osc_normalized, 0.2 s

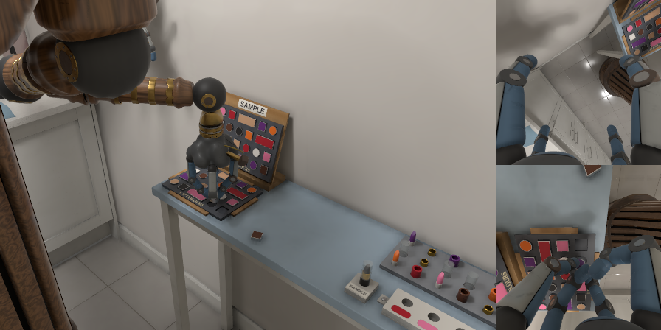R 453 -174 48, 1 0 -100, -50 87 -1, 7, tips 0 -10 179, 34 0 132, 0 17 178, 17 0 149. L 642 258 329, 0 0 -100, 0 -100 0, 195, tips 0 110 179, 110 0 179, 0 -110 179, -110 0 179. Base. Camera -353 -693 709, 76 39 -52, 46 -89 0

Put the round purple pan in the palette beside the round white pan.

[-0.017, 0.035, -0.021, 0.003, 0.005, 0.012, 1.00, 0.000, 0.000, 0.000, 0.000, 0.000, 0.000, 0.000, 0.000, 0.000, 0.000, 0.000, 0.000, 0.000, 0.000, 0.000, 0.000, 0.000, 0.000, -1.00, 0.000, 0.000, 0.000, 0.000, 0.000, 0.000, 0.000, 0.000, 0.000, 0.000, 0.000, 0.000, 0.000, 0.000, 0.000]
